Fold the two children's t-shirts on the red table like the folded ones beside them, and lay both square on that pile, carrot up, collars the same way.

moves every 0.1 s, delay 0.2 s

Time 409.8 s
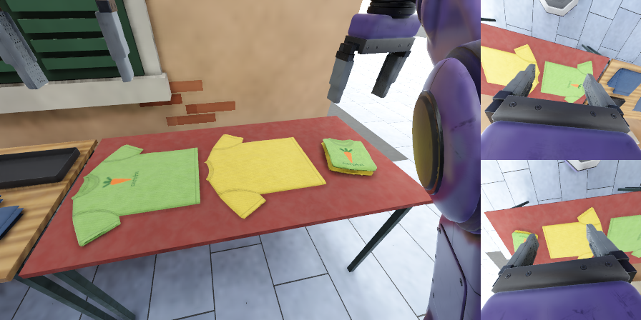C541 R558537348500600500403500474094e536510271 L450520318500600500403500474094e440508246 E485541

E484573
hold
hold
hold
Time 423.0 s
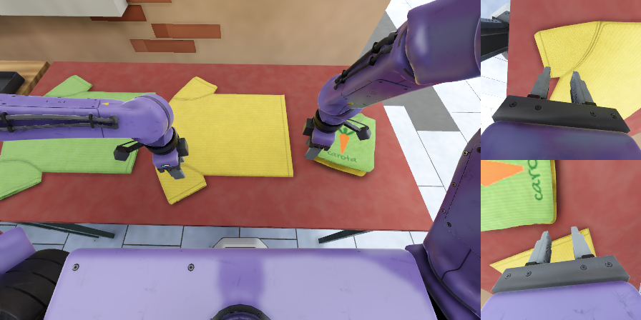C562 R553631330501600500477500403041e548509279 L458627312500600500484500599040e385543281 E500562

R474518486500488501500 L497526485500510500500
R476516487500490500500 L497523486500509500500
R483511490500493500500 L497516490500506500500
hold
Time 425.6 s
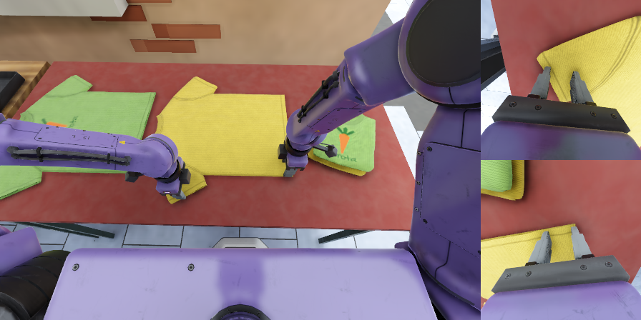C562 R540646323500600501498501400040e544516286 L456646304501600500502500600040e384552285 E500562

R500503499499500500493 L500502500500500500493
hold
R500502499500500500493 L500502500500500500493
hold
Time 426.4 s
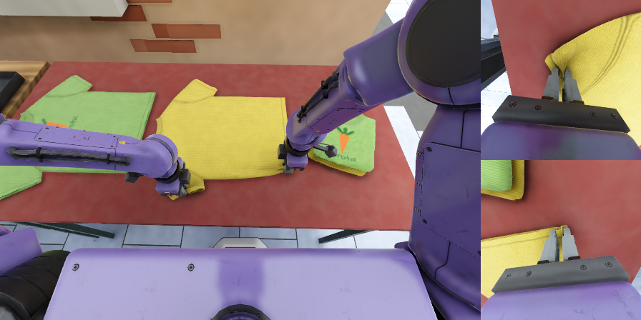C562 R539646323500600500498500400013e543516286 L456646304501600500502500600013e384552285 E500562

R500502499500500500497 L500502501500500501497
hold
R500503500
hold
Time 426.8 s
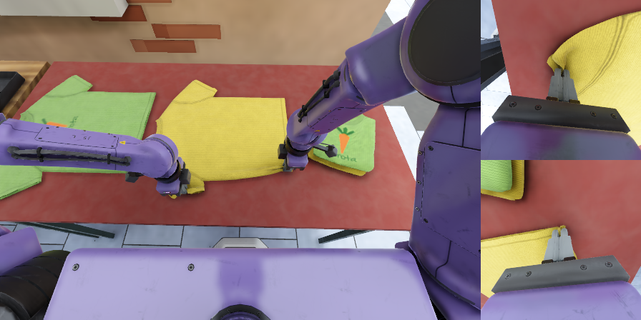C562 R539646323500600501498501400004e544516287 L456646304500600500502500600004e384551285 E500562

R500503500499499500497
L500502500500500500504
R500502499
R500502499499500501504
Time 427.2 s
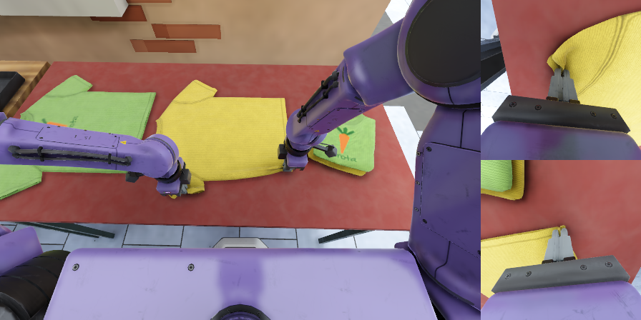C562 R539646323500600500498500400003e543516287 L456646304500600500502500600004e385551285 E500562

hold
R500503500
hold
hold
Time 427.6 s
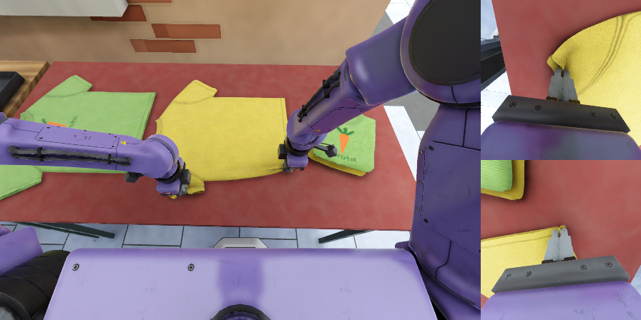C562 R539646323500600500498500400004e544516286 L456646304500600500502500600004e385551285 E500562

R500502500500500500500
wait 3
R500499497498500500500 L499498499498500500500
R500495494496500500500 L499494496496500500500
R500492491494500500500 L499490494494500500500
R499490489493500500500 L499487491493500500500
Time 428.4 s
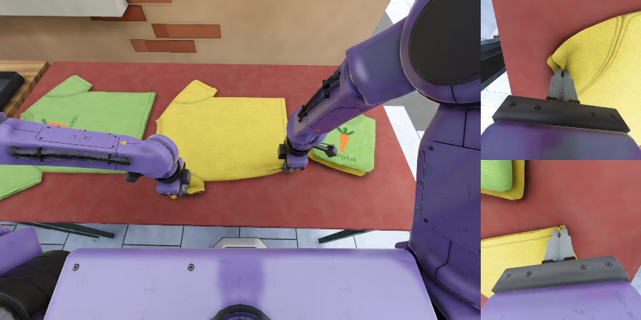C562 R539646323500600500498500400004e544516286 L456646304500600500502500600004e385551285 E500562

R499491486491500500500 L499489488491500500500
R499494483490500500500 L499492486489500500500
R500496481488500500500e512500504 L500494483488500500500
R500497479487500500500 L499496481487501500500
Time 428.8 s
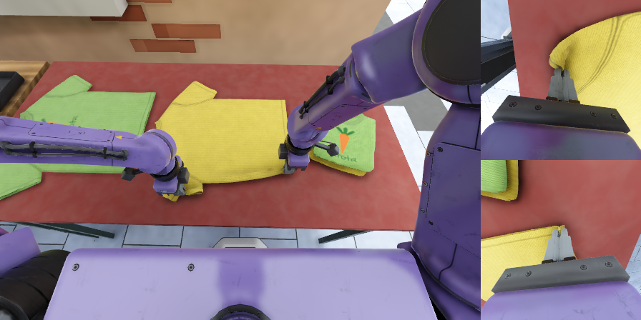C562 R539643320500600492498492400004e545514285 L456642301500600493502507600004e384550283 E500562

R500497477486500500500 L500496477486500500500
R500498475486500501500 L499497475485500500500
R499498473486500501500 L499497473486500501500
R499499472486500500500 L499498472486500501500e500504503
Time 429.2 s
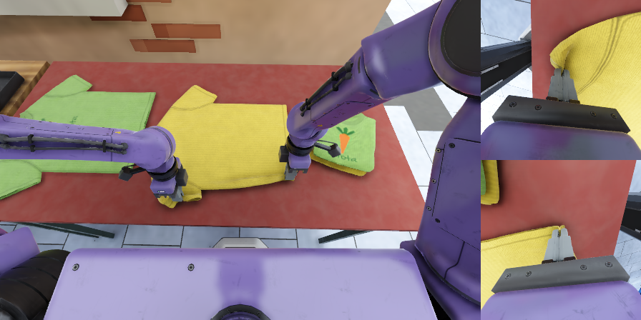C562 R539641313500598479498479402004e548514286 L455640295500598479502521598004e384549283 E500562

R500499473487500500500 L500499472487500501500
R500499474488500500500 L500499472488500500500
R499499475489500500500 L499499474490500500500
R499500478491500500500 L500499477491500500500
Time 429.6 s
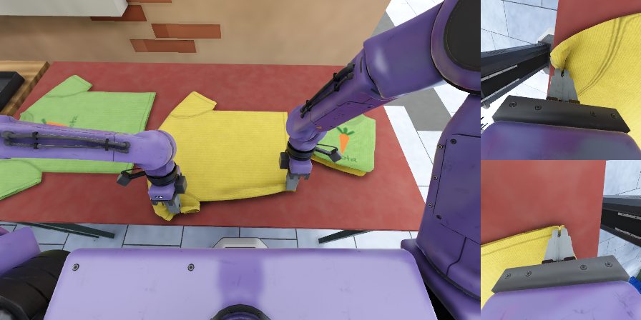C562 R539641304500593464499464407004e550515288 L455640286500593463501537593004e384550284 E500562

R500500485494500500500 L500500484494500500500
R500500492 L500500492496500500500
hold
hold
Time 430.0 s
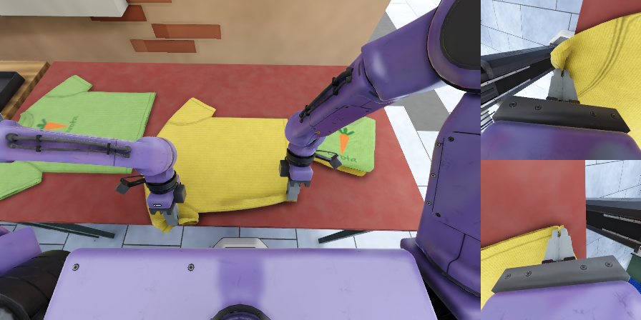C562 R539641296500589454499454411004e551516289 L455640278500589454502546589004e384551284 E500562

hold
hold
R501499501 L500496504
R501497503 L501491508501501500500
R501495504 L501487512
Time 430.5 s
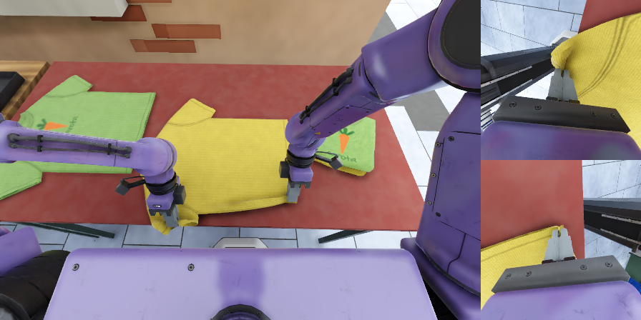C562 R539641296499588453499453412004e551516289 L455640278500588453502547588004e384551284 E500562

R501494505501501500500 L501485514502500500500
R501494506 L501483517502500501500
R500494506502500500500 L501483519502500501500
R500494507 L501482521
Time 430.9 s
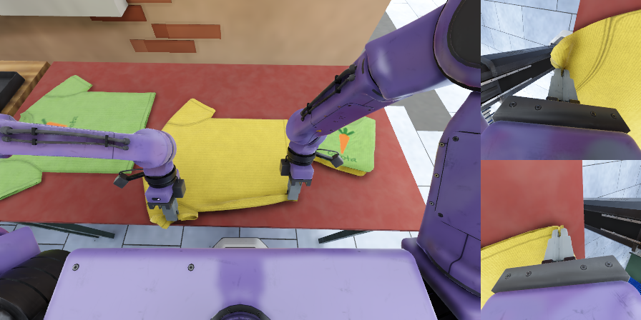C562 R539640297499589454498454411004e551515288 L455635281500589454502546589004e385549284 E500562

R500494508 L501482523501500500500e503494500
R501494509 L501480525
R501494510499500500500 L501480528499500500500
R501494510 L501479530
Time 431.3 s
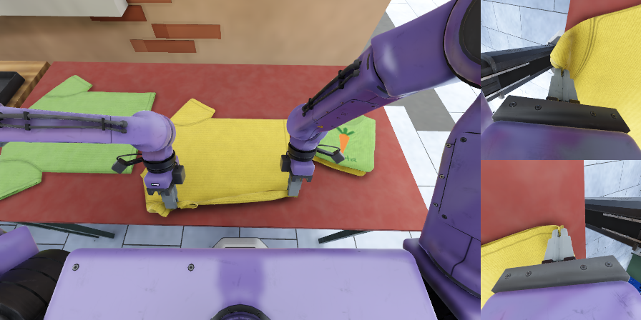C562 R539638299499589455498455411004e552514287 L456629289499590456502544590004e386545283 E500562

R500494510498500500500 L501480532498500500500
R500495511e499502502 L501483533498500500500
R500496511497500500500e499504504 L501488533498500500500
R500498511496500500500e499508509 L501496533496500500500
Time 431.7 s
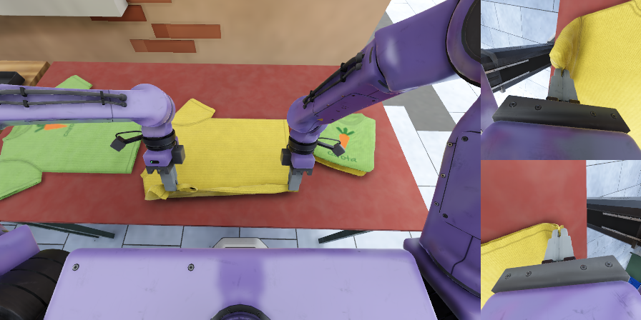C562 R539635303499589454498454411004e552514287 L456622299499589454502546589004e388542285 E500562

R500501511494500500500e501511513 L501502533494500500500
R501503511492500501500e502514516 L501509533492500500500
R501505511492501501500e502517518 L501514532492500500500
R501505510492500500500e502517517 L501518531492500500500
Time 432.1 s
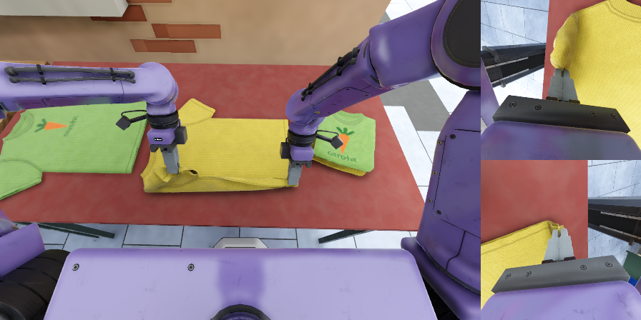C562 R539635307499586450498450414004e552516290 L456621310499586450502550586004e394541290 E500562

R500506509492500500500e502518517 L500520530493500501500
R500506508492500500500 L500520528493500501500
R501506507492500500500 L501520526493500500500
R501506507492500500500 L501520524493500500500
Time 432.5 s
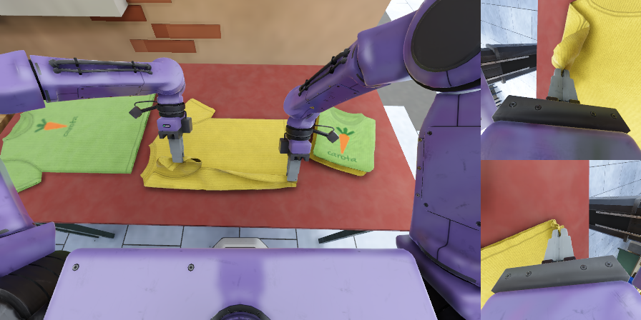C562 R539637310499581442498442419004e553522296 L456626320499581442502558581004e402546298 E500562

R501506506493500500500 L501520522493500500500
R500507505493500500500 L500520521494500500500
R500507504494500500500 L501520519494500500500
R500507503494500500500 L501520517494500500500
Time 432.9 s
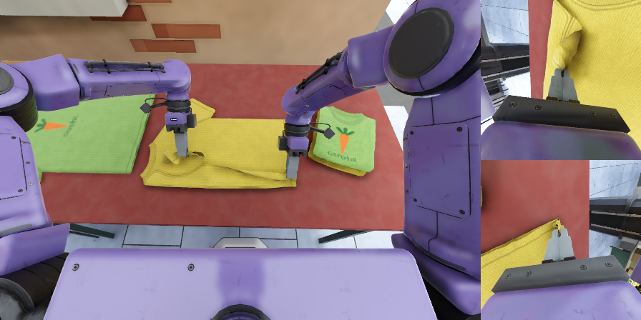C562 R540639312499576435498435424004e554528300 L456633328498576435502565576004e410552305 E500562

R500506503495500501500 L501518515495500500500
R500504502496500501500 L500512510
L500506505
hold
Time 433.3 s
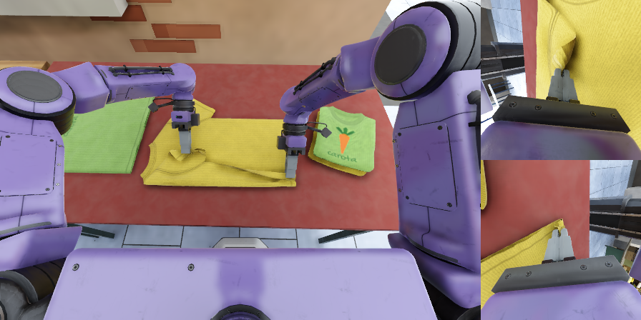C562 R540641313498571430499430429004e554533304 L457640334499571430502570571004e418559310 E500562

hold
hold
hold
hold
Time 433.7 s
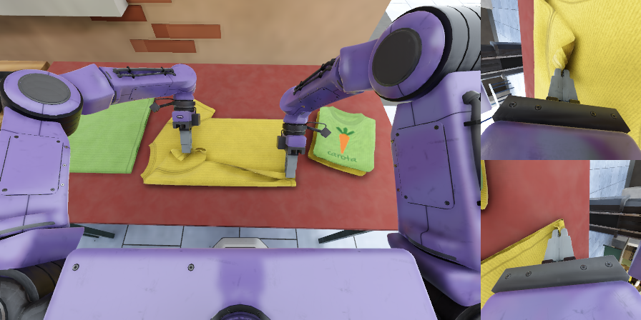C562 R540641314498570429499429430004e554535305 L457640335499571430502570571004e420561311 E500562

L500500500
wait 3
R500500499499500499500 L500500498499500500500
R500499497 L500501495498500500500
R499499495498500500500 L499501493497500501500
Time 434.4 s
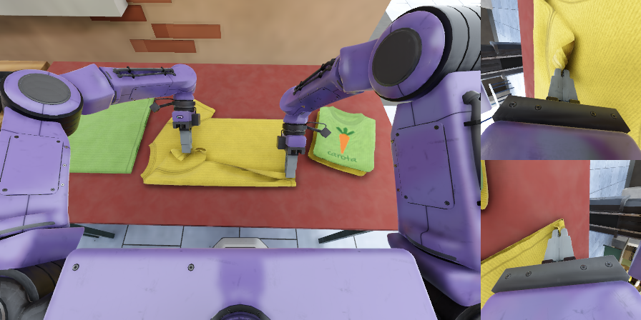C562 R539641314498570429499429430004e554535305 L457641335499571430502570571004e420561311 E500562

R499499494498500500500 L499501492e497503500
R499499494498500500500 L499501492497500500500
R500499494498500500500 L500501492
hold
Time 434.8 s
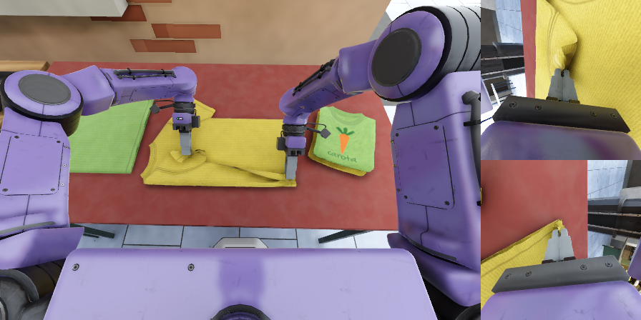C562 R539641312499569428499428431004e554535305 L456641333498569428501572569004e419562311 E500562

hold
hold
R500500500
hold
hold
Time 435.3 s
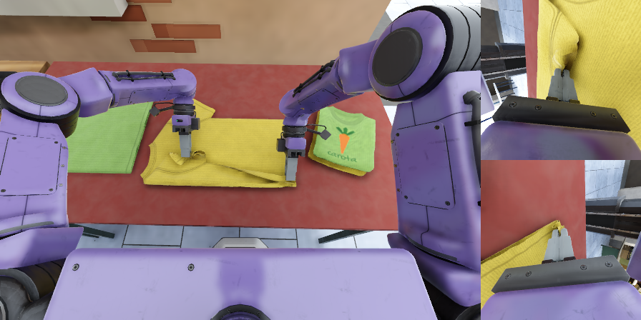C562 R539641311499568427499427432004e554535305 L456641331499568427501573568004e418562310 E500562

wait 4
R500500500500500500530 L500499500500500500530
R500499501 L500498501
R500498503 L500497503
R500497505 L500497504
R500496506 L500496505
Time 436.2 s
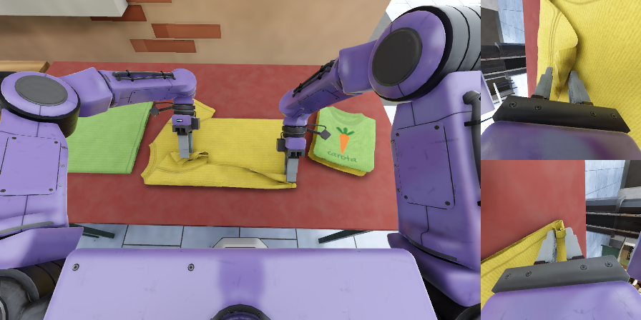C562 R539641311499568427499427432034e554535305 L456641331499568427501573568034e418562310 E500562

R500496506 L500496505
R500496505 L500496505
hold
hold
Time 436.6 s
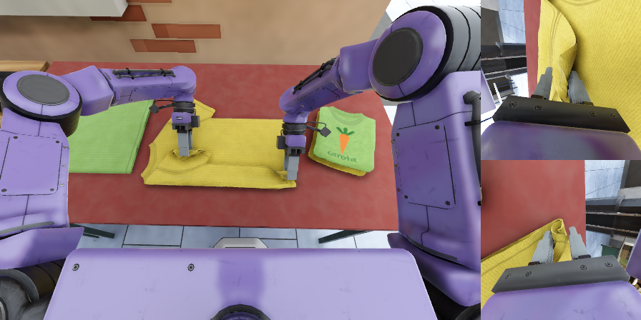C562 R539639313499568427499427432034e555535305 L456640333499568427501573568034e419562310 E500562

L500499500
hold
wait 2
R501501504507500499500 L500502504507499500500
R501503508515500499500 L500503509515499500500
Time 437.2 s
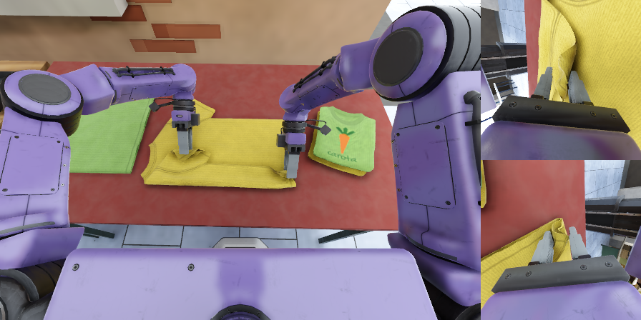C562 R539639314499568427499427432034e555535305 L456639334498568427501573568034e419561311 E500562

R501503512521499499500 L500504514521499500500
R501503513523499500500 L500503516523500500500
R502503515523499500500e491475480 L500503517524500500500e479488490
R502503516523500500500 L500503519524500499500
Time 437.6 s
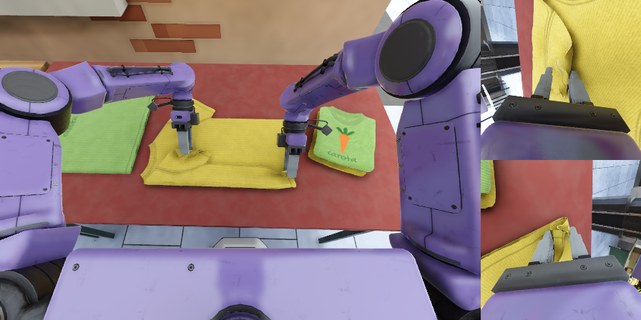C562 R539640316500579439498439421034e553528301 L456640337499579438501562579034e415557308 E500562

R502503517522500499500 L501502520522500499500
R501501517521500499500 L500501521521500499500
R501501518519500499500 L500501522518500500500
R501501520517500500500 L500501523517500500500
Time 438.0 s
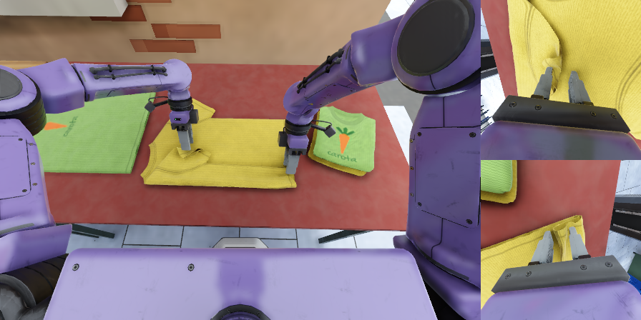C562 R540641321500591458499458409034e551523296 L456641342499591459501541591034e409555306 E500562

R500501521515500500500 L500501524515500500500
R500501523515500500500 L500501525515500499500
R500501523514500500500 L499500526514500499500
R500500524513500500500 L499500526513500500500
